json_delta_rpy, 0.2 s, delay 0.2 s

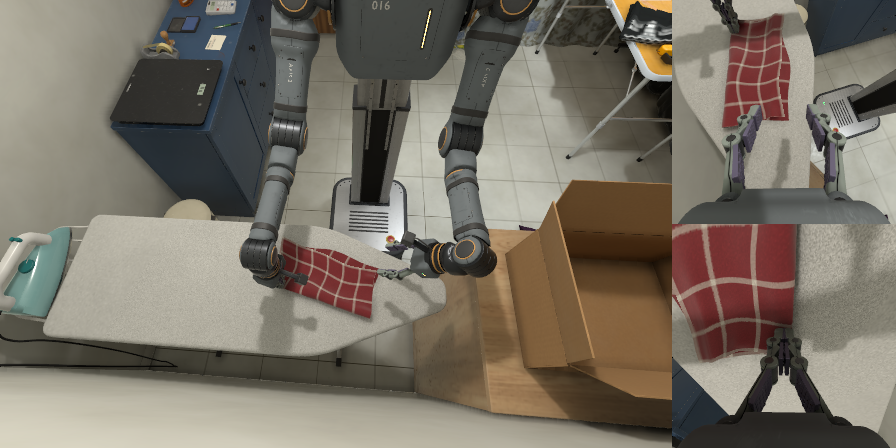R 575 -273 902, 0 0 -100, 96 -27 0, 0. L 524 18 1000, -19 -65 -74, -96 28 0, 60. Camera 794 -70 1763, -43 -6 -90, -7 100 -3

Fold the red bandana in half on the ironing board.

{"right": {"position": {"x": 0.6, "y": -8.4, "z": -0.1}, "rotation": {"roll": -0.3, "pitch": 0.0, "yaw": -0.2}, "grip": 0.01}}
